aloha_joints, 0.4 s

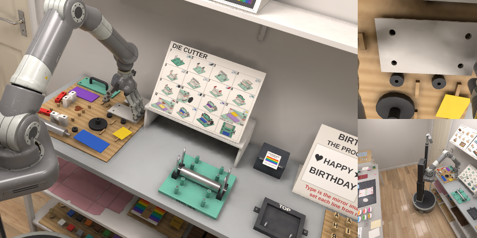R joints -46 43 -14 94 0 52 65, 533 355 57, -1 1 -100, 60 -80 -1, 152, tips 0 -93 176, 30 90 178, 0 91 178, -30 90 178. Torso joints 793. Camera 45 -854 1011, 45 66 -60, 88 -46 15
[-0.811, 0.749, -0.237, 1.638, 0.006, 0.911, 1.143, 1.00, 0.000, -0.093, 0.176, 0.030, 0.090, 0.178, 0.000, 0.091, 0.178, -0.030, 0.090, 0.178, 0.793]

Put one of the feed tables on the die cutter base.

[-0.801, 0.779, -0.247, 1.654, 0.011, 0.857, 1.146, 1.00, 0.000, -0.093, 0.176, 0.030, 0.089, 0.178, 0.000, 0.091, 0.178, -0.030, 0.090, 0.177, 0.793]
